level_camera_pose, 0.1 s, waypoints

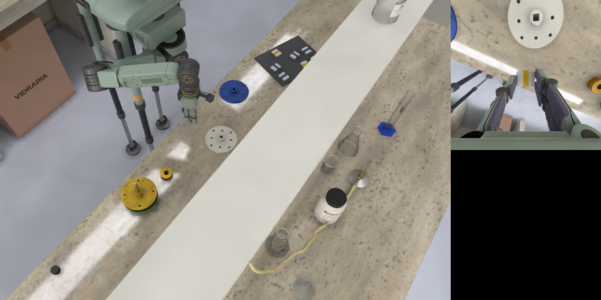R -102 1215 889, 0 100 1, -19 1 -98, 35. Base. Camera 2219, 2 86 52, 100 -2 0
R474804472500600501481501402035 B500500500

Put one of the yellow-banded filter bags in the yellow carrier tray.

R455804447500600500462500408033
